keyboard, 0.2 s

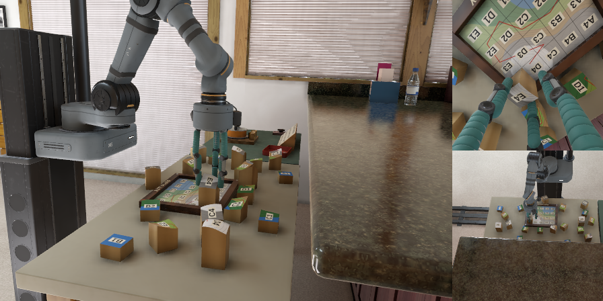R -28 282 861, 0 100 0, 22 0 97, 52. Base. Camera 361, 1 23 97, 100 -4 0

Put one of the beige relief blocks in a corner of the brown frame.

> z15
